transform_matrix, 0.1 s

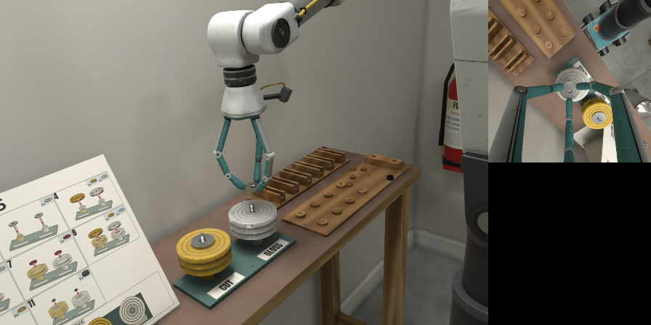R 441 76 138, -1 -1 -100, -45 89 0, 31, tips 0 -20 198, 19 11 198, -20 11 199. Base. Camera -159 565 515, 72 -57 -39, -65 -75 -10
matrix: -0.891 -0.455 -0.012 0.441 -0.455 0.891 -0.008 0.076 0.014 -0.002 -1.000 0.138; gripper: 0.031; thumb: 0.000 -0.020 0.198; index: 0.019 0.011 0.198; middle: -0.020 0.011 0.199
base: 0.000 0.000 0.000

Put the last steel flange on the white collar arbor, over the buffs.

matrix: -0.872 -0.490 0.003 0.438 -0.490 0.872 0.001 0.087 -0.003 0.000 -1.000 0.118; gripper: 0.016; thumb: 0.000 -0.015 0.197; index: 0.010 0.006 0.196; middle: -0.011 0.006 0.196
